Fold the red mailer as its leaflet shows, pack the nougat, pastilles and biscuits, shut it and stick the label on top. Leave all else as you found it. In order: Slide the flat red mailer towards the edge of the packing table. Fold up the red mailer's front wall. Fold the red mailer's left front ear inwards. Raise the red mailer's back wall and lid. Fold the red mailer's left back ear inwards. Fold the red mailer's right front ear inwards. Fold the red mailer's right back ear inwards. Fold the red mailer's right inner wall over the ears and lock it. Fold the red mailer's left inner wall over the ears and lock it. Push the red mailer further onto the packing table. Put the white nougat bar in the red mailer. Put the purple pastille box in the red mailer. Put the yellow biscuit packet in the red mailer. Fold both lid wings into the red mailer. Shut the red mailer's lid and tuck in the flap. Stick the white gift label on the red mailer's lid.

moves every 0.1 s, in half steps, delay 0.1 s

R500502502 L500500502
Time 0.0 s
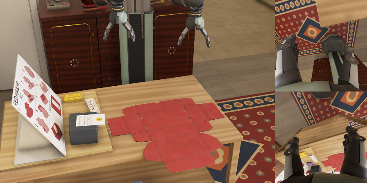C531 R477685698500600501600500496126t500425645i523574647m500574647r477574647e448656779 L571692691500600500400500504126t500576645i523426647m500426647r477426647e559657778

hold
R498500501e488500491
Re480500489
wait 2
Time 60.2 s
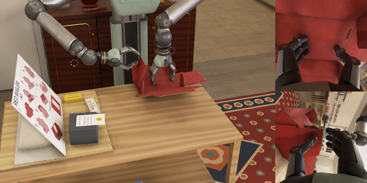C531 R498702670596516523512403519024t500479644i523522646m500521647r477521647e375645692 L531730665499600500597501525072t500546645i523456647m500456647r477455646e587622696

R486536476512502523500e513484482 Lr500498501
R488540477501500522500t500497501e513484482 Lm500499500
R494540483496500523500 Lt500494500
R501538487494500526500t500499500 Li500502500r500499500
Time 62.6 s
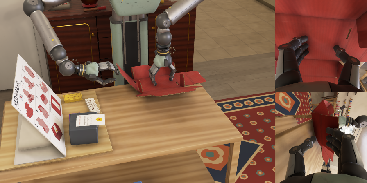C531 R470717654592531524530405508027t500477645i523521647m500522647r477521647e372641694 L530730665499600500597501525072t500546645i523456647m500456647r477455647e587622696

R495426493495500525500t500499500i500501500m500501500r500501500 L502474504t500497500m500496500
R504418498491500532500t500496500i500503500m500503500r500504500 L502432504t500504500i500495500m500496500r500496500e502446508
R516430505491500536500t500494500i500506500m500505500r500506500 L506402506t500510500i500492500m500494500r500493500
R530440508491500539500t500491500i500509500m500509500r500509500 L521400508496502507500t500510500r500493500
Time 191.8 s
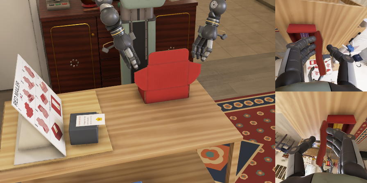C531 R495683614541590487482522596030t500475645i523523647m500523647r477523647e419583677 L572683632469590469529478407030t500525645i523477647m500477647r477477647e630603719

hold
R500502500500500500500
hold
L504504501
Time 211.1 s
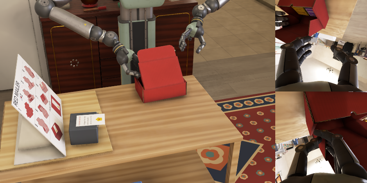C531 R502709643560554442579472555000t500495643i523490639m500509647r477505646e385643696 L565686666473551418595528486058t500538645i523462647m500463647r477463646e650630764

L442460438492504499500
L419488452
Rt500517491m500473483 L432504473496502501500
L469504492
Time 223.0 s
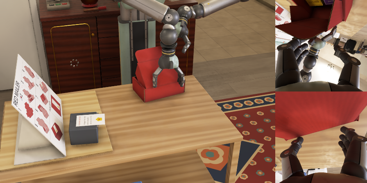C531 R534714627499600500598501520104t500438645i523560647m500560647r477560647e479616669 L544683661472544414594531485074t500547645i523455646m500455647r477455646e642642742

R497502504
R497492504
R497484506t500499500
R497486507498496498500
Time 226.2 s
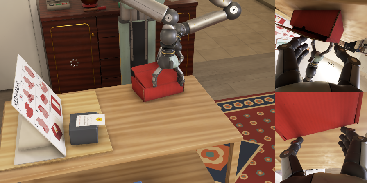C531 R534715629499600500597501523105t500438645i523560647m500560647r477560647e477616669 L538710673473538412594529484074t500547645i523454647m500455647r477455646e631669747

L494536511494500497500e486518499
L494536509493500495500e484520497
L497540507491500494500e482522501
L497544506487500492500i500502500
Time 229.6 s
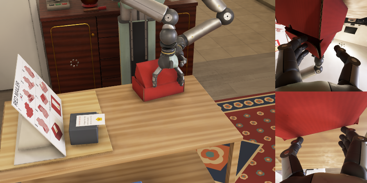C531 R534715629499600499597501523104t500438645i523561647m500560647r477560647e477616669 L541708666476505403597504476074t500547645i523454647m500455647r477455646e624680756

R495506505 L500510498532498512500i500501500
Rt500500499 L500506500532498512500
Ri500498500 L498506502532498514500m500506500
L498506500532498514500m500505500
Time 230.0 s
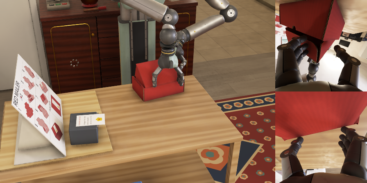C531 R534715629499600499597501523104t500438645i523561647m500560647r477560647e477616669 L541711666475525407596519479072t500547645i523454647m500456647r477454646e628675754

R497504506 L498506500532500512500r500501501
L498504500532500512500m500502500
Rt500500501 L498504502532498512500m500500499r500504501
L498502502530498512500m500496500r500506501
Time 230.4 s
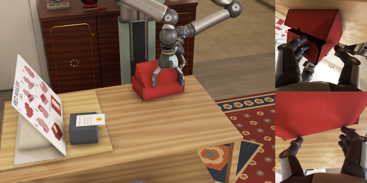C531 R534715629500600499597501523105t500438644i523561646m500560647r477560647e476616669 L540712668470543415593533485069t500547645i523454647m500460647r477450646e634667753

L500502500521498506500m500495500r500508501
Lr500509501
Lm500497500r500511501
Lr500512501
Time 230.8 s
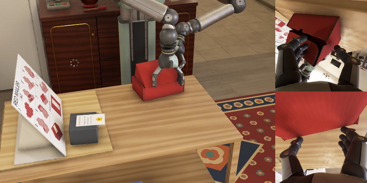C531 R534715629499600499597501523105t500438645i523561646m500560647r477560647e477616669 L540712669467553421591540489073t500547645i523454647m500456647r477449646e637661751

L501504496r500513501
L502510498r500514501e500494492
L502518500r500514500
L502522500r500516500
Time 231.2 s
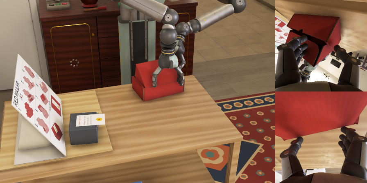C531 R534715629499600499597501523105t500438645i523561646m500560647r477560647e477616669 L540713669467553422591541489074t500547645i523454647m500455647r477449647e637661751

Ri500498501 L502524502504498501500r500516500
L500522502506498501500r500516500
L500520502506496501500r500514500
L500520502506496501500
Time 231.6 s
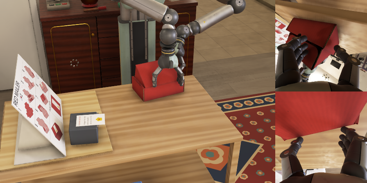C531 R534715629499600499597501523104t500438645i523561647m500560647r477560647e477616669 L540717670466554423590541490074t500547645i523454647m500455647r477456647e637662751

L499520504506498501500
Ri500498500 Lr500506499
Lr500503499
Lr500501499
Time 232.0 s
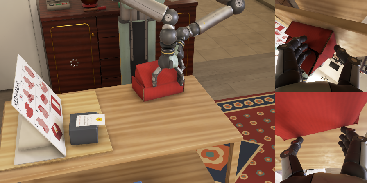C531 R534715629499600499597501523105t500438645i523561647m500560647r477560647e476616669 L540721671466556424590543492074t500547645i523454647m500454647r477462647e636663751

Lr500499500
R495504505 Lr500498500
R494498509 Lr500497500
R492492513500502498500 Lm500501500r500496500
R491486517t500501500 Lr500496500
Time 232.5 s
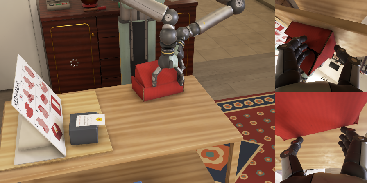C531 R534714630499600499597501523105t500437645i523560647m500560647r477560647e476616668 L540721671466556424590542492076t500547645i523454647m500453646r477460646e636663751

R490484522 Lm500503500r500497501
R489486526 Lr500497501
R488490530 Lm500506501
R488492530i500500499 Lm500508501
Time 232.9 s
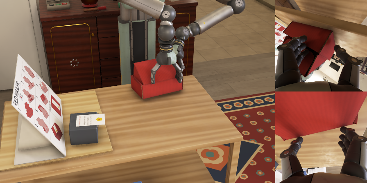C531 R532711632500600498598500522105t500437645i523559647m500560647r477560647e471613667 L539721672466556425590543491080t500547645i523454647m500449646r477455647e636663752

R488494532 Lm500511501
R489492528 L501500494
R488494530 L501498494i500503500r500502500
R487496534i500501501 L501494492m500499500r500503500
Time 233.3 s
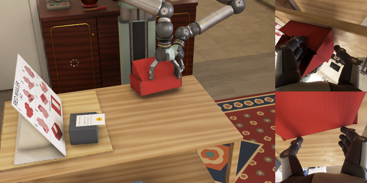C531 R531708636500600498598500522105t500437645i523560646m500560647r477560647e467611666 L539721672465557425590543490072t500547645i523451646m500457647r477452647e637662752

R487500534 Li500506501m500497500r500504500
R490504531 L503492484
Li500508501r500504500
R496512522 L506492481i500508501r500505500
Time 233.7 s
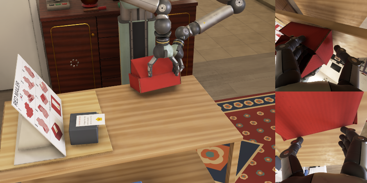C531 R529706639501600497598500521104t500438645i523560647m500560647r477560647e463609666 L539722674464557426590542489073t500547645i523450646m500456647r477452647e637662752

Li500509501m500499500
R497514518 Li500510501r500505500
R500516508t500501501i500501500
R504520499 Li500511501r500505500
R505526493i500502500 Li500511501
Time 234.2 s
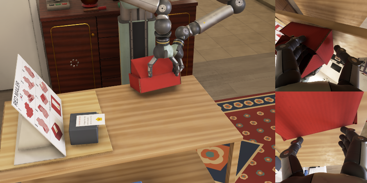C531 R529707638501600498598500521104t500438645i523560647m500560647r477560647e464610666 L538721674464557426590542489074t500547645i523452646m500455647r477454646e637662752

R506528489t500501500
R507528487 L505494487i500510501
R507524485502498500500 L504492491
R505514487 L501492496r500502500
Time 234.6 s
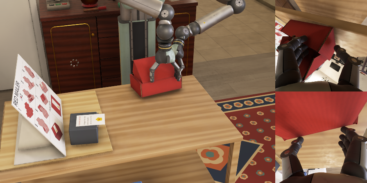C531 R531712634500600499598500522103t500439645i523561647m500560647r477560647e469614667 L539720672466556425590542491073t500547645i523456647m500455647r477456646e637662752

R505506487t500499500 L498490498i500505500
R502504488i500499500 Li500501500m500497500
R502504488 Li500495499m500499500r500499500
R502502490 Li500493499
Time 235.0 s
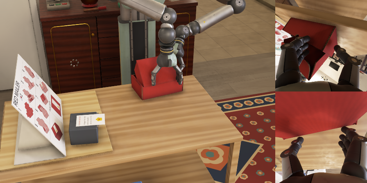C531 R533714631500600500597500522104t500439645i523562647m500560647r477560647e474616668 L539719671467556424590542492074t500547645i523462647m500455647r477457646e637662751

R501502494i500499500
Lr500499501
Lr500498500
Li500499500
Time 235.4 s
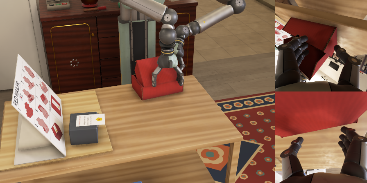C531 R534714630500600500597500522104t500438645i523561647m500560647r477560647e475616668 L540719671467556424590542492075t500547645i523456646m500454647r477456647e637662751

hold
hold
hold
L500500502
hold
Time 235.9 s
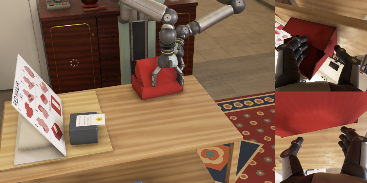C531 R534714630500600500597500522104t500438645i523561647m500560647r477560647e475616668 L540719671467556424590542492075t500547645i523455646m500454647r477455647e636662751

hold
hold
R497494504490504510500 L490502522
R497486506480506521500e536476513 L484500542502500500500
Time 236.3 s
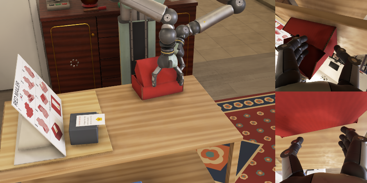C531 R533714629499600499598502522104t500438645i523561647m500560647r477560647e475616668 L540718671467556424590542492075t500547645i523455646m500454647r477455647e637662751

R496482511476508522500e543472518 L483494546506502503500
R495482513477512522500e547478521 L484486540511502504500
R495486513480518521500e556482527 L485474528519504508500
R493490515482524519500e558490529 L488464518522506510500
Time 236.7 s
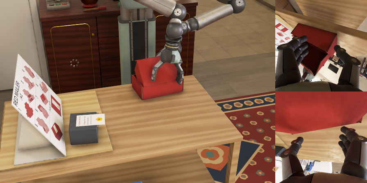C531 R533710631482597483597521512104t500438645i523561647m500560647r477560647e483612671 L536716680464560429589546494075t500547645i523455646m500454647r477455646e637662754

R490496519488528512500 L497460514523504508500
R492498521493528505500 L502458511521504508500
R491502515496522497500e504494503 L503476505513502505500
R492504509500514492500e491486496 L502494500
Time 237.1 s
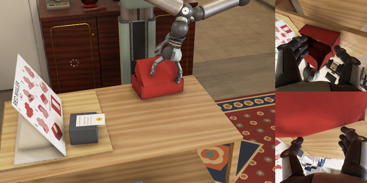C531 R531709635471594480596528491104t500438645i523561647m500560647r477560647e491611675 L536707682458567439586552498075t500547645i523455646m500454647r477455646e642650749

R493504507500510490500e479488490 L501502494
R495506507500508490500 L505504485
R495506505 L508504479
L508504479
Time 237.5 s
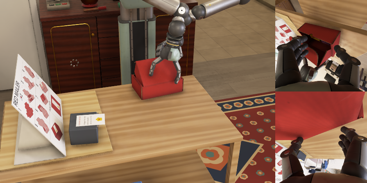C531 R530710635475595481596522484104t500438645i523561647m500560647r477560647e487609674 L537707680458568440586552499075t500547645i523455646m500454647r477455646e642648748

Rt500500499 L504502489
hold
L498502502
hold
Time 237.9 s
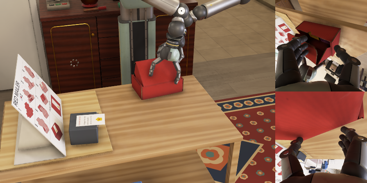C531 R530710636475595481596522484105t500437645i523561647m500560647r477560647e487609673 L538708678458568440586552499075t500547645i523455646m500454647r477455646e642647747

hold
L500506500
R497500504 L500512498
R495502505500500498500t500500501 L500514498500502500500
R495502505 L500512498
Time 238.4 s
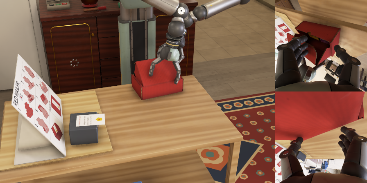C531 R530710636476595481596522484105t500438644i523561647m500560647r477560647e486609673 L539708677458568440586552499075t500547645i523455646m500454647r477454646e642648747

Rt500500501 L501510494493500497500e500502500
L502512490485500493500
L504512489481500492500
L504512489481498492500r500502501
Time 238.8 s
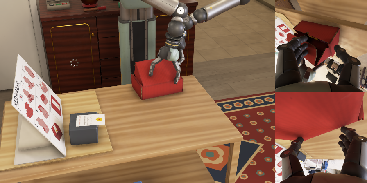C531 R530710636476595482596521485104t500438645i523561647m500560647r477560647e486609673 L539711676459566437587550495075t500547645i523455646m500454647r477454646e642649748

L502512488481498492500
L502512488481500492500
L505512487481500492500r500503500
L502510488483500493500
